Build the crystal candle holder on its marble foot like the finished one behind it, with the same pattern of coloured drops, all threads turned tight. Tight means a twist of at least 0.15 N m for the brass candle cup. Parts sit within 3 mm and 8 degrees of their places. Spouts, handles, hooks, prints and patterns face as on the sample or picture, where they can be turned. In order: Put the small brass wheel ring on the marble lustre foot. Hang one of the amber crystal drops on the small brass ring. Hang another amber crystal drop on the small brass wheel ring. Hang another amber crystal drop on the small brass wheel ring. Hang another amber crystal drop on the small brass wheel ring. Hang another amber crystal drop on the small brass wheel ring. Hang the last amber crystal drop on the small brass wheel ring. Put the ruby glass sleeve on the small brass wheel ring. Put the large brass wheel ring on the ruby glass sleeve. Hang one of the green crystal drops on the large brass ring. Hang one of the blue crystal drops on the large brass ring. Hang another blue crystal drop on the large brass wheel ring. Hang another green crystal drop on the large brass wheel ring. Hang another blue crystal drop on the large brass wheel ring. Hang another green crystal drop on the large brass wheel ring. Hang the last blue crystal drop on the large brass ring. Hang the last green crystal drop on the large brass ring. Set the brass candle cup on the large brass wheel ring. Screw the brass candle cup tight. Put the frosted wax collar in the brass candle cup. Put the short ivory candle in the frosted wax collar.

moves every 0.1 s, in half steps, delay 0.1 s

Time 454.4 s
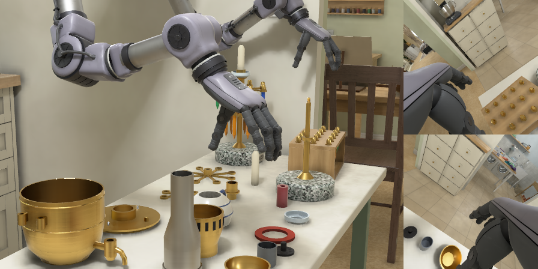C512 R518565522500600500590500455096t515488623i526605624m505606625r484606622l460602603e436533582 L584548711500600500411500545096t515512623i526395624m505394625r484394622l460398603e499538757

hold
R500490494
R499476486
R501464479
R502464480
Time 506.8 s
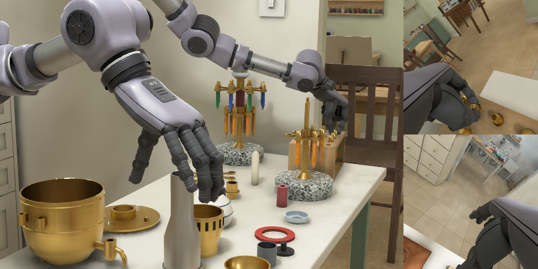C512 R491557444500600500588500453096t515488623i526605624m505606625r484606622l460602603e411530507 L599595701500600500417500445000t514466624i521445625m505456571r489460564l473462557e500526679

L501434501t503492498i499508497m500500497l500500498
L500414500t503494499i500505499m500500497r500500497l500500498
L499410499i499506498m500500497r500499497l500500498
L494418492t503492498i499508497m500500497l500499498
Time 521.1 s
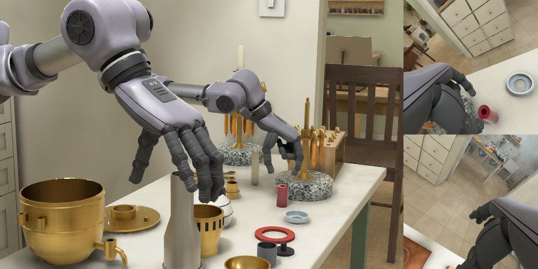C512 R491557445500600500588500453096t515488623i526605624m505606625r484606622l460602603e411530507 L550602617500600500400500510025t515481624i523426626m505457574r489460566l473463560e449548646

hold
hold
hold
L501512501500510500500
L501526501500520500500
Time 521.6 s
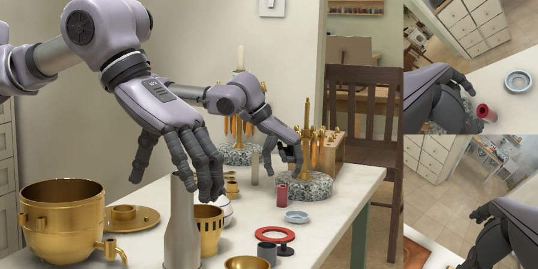C512 R491557444500600500588500453096t515488623i526605624m505606625r484606622l460602603e411530507 L550603617500600500401500511025t515481624i523426626m505457574r489460566l473463560e450548647

L501534501500524500500
L501536501499522499500t500499500i500501500
L501532501499514499500t500495500i499505500
L500526500
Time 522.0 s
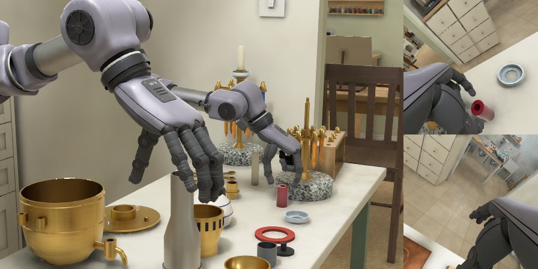C512 R491557444500600500588500453096t515488623i526605624m505606625r484606622l460602603e411530507 L550610617500600500404500528024t515481624i523426626m505457574r489460566l473463560e452549651

L500514497i499505500
Lt500497500i499505500
L500500500t500497500i499505500
Li499505500
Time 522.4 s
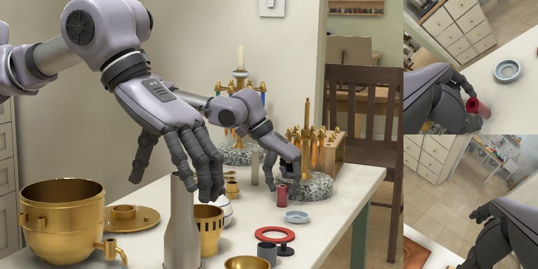C512 R491557444500600500588500453096t515488623i526605624m505606625r484606622l460602603e411530507 L550613617500600500404500529017t515476624i522432626m505457574r489460566l473463560e452549651

Lt500497500i499505500
Lt501500500i500502499
Lt501495499i500506498m500500499r500500499l500500499
Lt501490498i499510497m500500497r500500497l500500497
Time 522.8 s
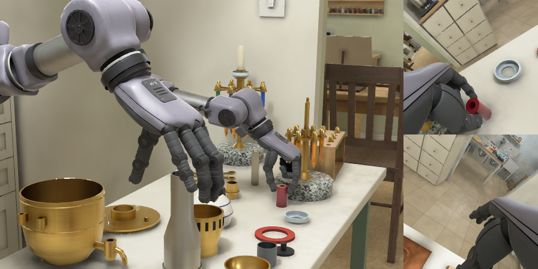C512 R491557444500600500588500453096t515488623i526605624m505606625r484606622l460602603e411530507 L550613617500600500404500528014t515475624i522435626m505457574r489460566l473463560e452549651

L500498500t501487497i499511496
L500482500i499511496m500500497r500500497
L500460500t502487497i499512496m500500497r500500497l500500498
L494432497m500500497l500500498
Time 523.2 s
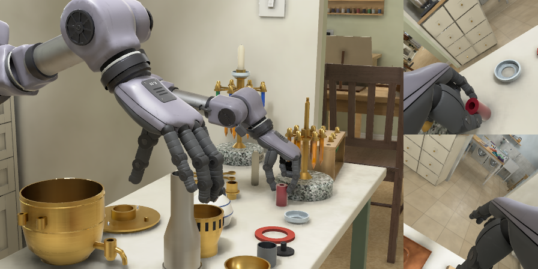C512 R490557444500600500588500453096t515488623i526605624m505606625r484606622l460602603e411530507 L550611617500600500404500528012t514474624i522437625m505457571r489460563l473463557e452549651

L487410496t503486496i499513496m500500497r500500497l500500498
L494392500t503486497m500500497r500499497l500500498
L510388510m500500497l500499498
L525388523m500500497r500499498l500499498
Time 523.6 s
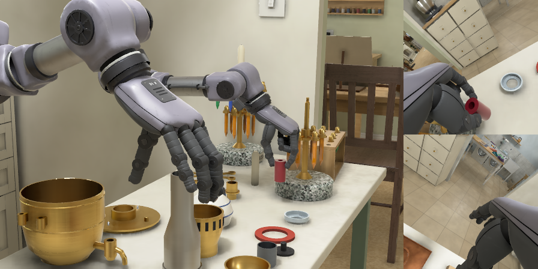C512 R490557444500600500588500453096t515488623i526605624m505606625r484606622l460602603e411530507 L549594617501600500404501528012t514473624i522436625m505456567r489460559l473463554e449549651

L530394533
L534398545m500499498r500499498l500499498
L536406552
L541408562
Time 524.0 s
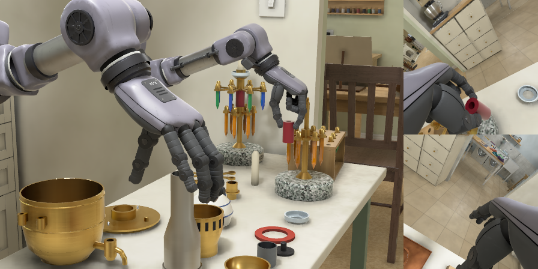C512 R491557444500600500588500453096t515488623i526605624m505606625r484606622l460602603e411530507 L554571623501600500404501528012t514473624i522436625m505456564r488458557l473461552e459548657

L542414564
L539424561
L536436555
L529456546
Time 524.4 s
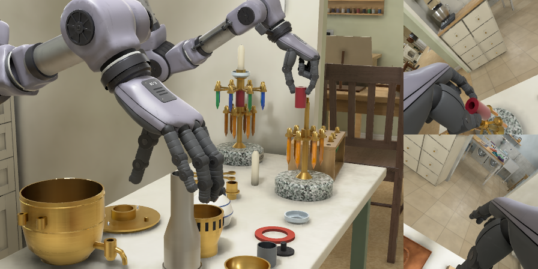C512 R491557445500600500588500453096t515488623i526605624m505606625r484606622l460602603e411530507 L563553636500600500404500529012t514473624i522436625m505455563r488458556l472461551e475542676

L524474536
L512492519
hold
Lt503489497i499512496r500499500l500499500
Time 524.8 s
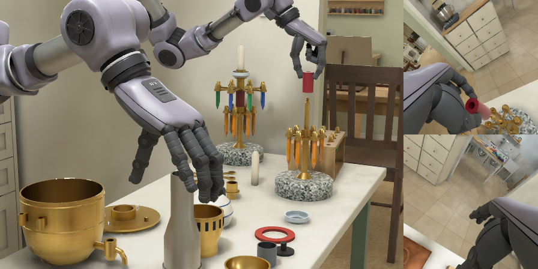C512 R491557445500600500588500453096t515488623i526605624m505606625r484606622l460602603e411530507 L568546644500600500404500529012t514473624i522436625m505455563r488458556l472461551e481535688

L500500500t503493498i500507498
L500500500t502495499i499506499
L500508497501500501500t502494499m500500501r500500501l500500501
L498518496503500500500
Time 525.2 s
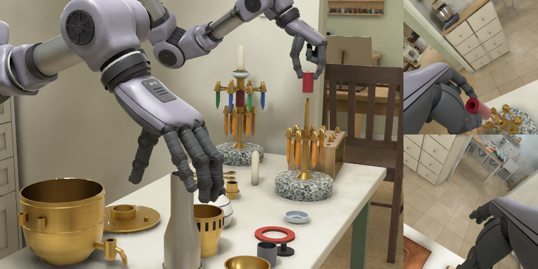C512 R491557444500600500588500453096t515488623i526605624m505606625r484606622l460602603e411530507 L568547644500600500404500529013t515474624i522436625m505455563r488457556l472460551e481535688

L498522496503500500500
L500520500
L500520500
L500522500
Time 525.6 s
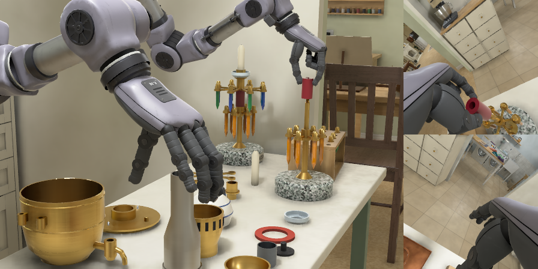C512 R490557444500600500588500453096t515488623i526605624m505606625r484606622l460602603e411530507 L568551643500600502404499529013t515474624i522436626m505455564r488457557l472460552e480537685

L500528500
L500534500
L500546500t501493498i500506498r500501501
L500550500t500495499i499504499m500500501
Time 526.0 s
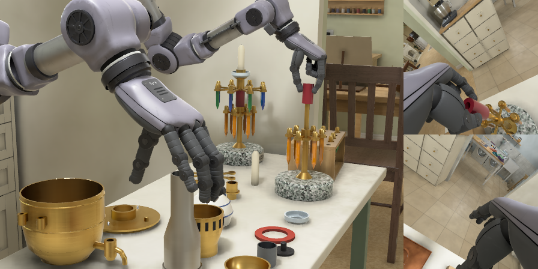C512 R491557444500600500588500453096t515488623i526605624m505606625r484606622l460602603e411530507 L568556643500600501404500529011t516473624i522438626m505455564r488457557l472460552e477538684

L499552501
L499550501t500493499i500506498
L500540503t500492498i499508497m500500499r500499499
L500528503t500491498i499509497l500500499
